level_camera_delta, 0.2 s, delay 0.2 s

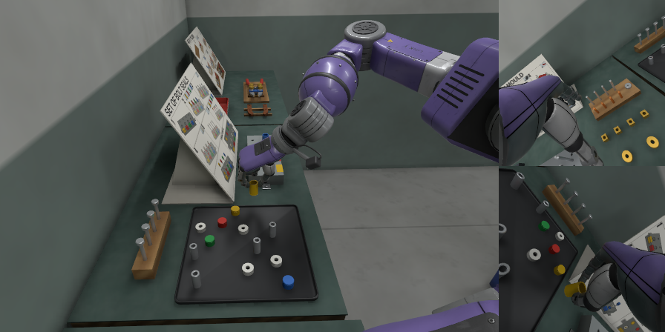R 7 434 601, -4 94 34, -100 -2 -7, 6, tips 15 32 124, 16 64 125, 7 43 70, -10 40 61. L 98 284 89, 0 100 0, 100 0 1, 96, tips 15 12 123, 21 -106 124, 4 -106 125, -13 -107 122. Base. Camera 516, -1 54 84, 100 1 0

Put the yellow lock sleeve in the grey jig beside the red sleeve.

R533496596500503499494t501511497i501489497m500500495r500501495 L500500500500500500500 B500500500
